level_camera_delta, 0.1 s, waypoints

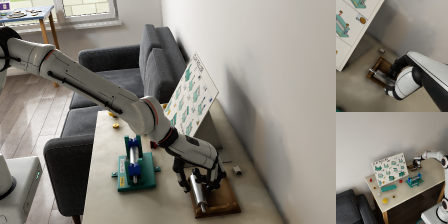R 36 682 865, -1 100 0, 99 1 11, 42, tips 21 35 176, 33 98 178, 9 98 178, -14 58 93, -30 55 85. Base. Camera 730, -3 45 89, 100 8 0

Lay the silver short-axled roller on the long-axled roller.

R500509500500500499501t500500500i500500500m500499499r500500499l500500500 B500499500
